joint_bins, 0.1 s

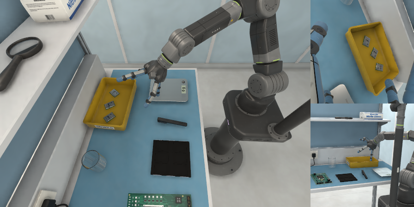R joints 70 38 97 106 131 -33 -75, 601 110 1083, 67 35 -65, 46 -89 0, 150, tips 0 -84 147, 115 0 129, 0 85 146, -112 0 131. Camera 467 516 1582, 10 -56 -82, -99 -7 -7

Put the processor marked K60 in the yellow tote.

128 128 128 128 128 128 128 255 128 128 128 128 128 128 128 128 128 128 128 128
